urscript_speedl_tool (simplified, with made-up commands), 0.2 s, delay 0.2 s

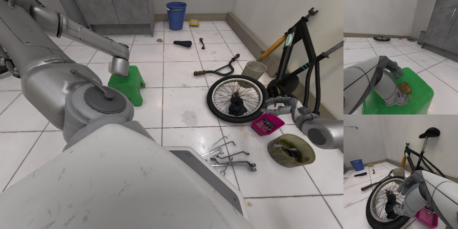R 450 426 340, -41 71 58, 71 -15 68, 37, tips 14 24 135, 25 77 136, 7 77 135, -11 43 72. L -324 462 678, 13 73 67, 96 6 -26, 55, tips 13 -15 134, 26 -86 135, 7 -87 135, -11 -44 71. Camera 698, 0 82 57, 100 0 0

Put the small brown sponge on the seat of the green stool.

right: speedl(in_tool([0.000, 0.000, 0.000, 0.00, 0.00, 0.00]), a=5)
right: rq_move(165)
right: set_thumb([0.000, 0.000, 0.000])
right: set_index([0.000, 0.000, 0.000])
right: set_middle([0.000, 0.000, 0.000])
right: set_ring([0.000, 0.000, 0.000])
left: speedl(in_tool([0.029, 0.022, -0.195, 0.00, 0.00, 0.00]), a=5)
left: rq_move(120)
left: set_thumb([0.000, 0.000, 0.000])
left: set_index([0.000, 0.000, 0.000])
left: set_middle([0.000, 0.000, 0.000])
left: set_ring([0.000, 0.000, 0.000])
